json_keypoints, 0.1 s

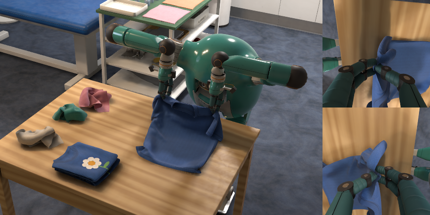R 406 -126 910, 5 0 -100, -100 -1 -5, 0, tips 0 -6 143, 12 6 145, -12 7 145. L 402 111 909, 5 0 -100, 100 0 5, 0, tips 0 5 142, 12 -7 144, -12 -7 145. Base. Camera 1959 625 1978, -75 -37 -55, -46 89 2
{"right": {"points": [399.6, -125.9, 1030.2, 415.5, -125.6, 910.9, 395.6, -125.7, 909.9], "thumb": [0.0, -5.8, 142.6], "index": [11.5, 6.2, 144.7], "middle": [-11.5, 7.4, 144.9]}, "left": {"points": [396.1, 110.9, 1028.7, 411.9, 110.9, 909.3, 391.9, 110.8, 908.4], "thumb": [0.0, 5.4, 142.3], "index": [11.5, -7.0, 144.2], "middle": [-11.5, -7.3, 144.7]}, "base": [0.0, 0.0, 0.000]}

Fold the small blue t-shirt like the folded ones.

{"right": {"points": [404.8, -124.9, 1042.9, 425.4, -124.9, 924.3, 405.5, -125.0, 922.5], "thumb": [0.0, 15.7, 129.0], "index": [11.5, -12.0, 135.0], "middle": [-11.5, -11.7, 134.9]}, "left": {"points": [402.2, 112.2, 1041.5, 421.9, 111.5, 922.7, 401.4, 111.4, 921.1], "thumb": [0.0, -15.6, 129.0], "index": [11.5, 10.2, 135.4], "middle": [-11.5, 11.0, 135.5]}}
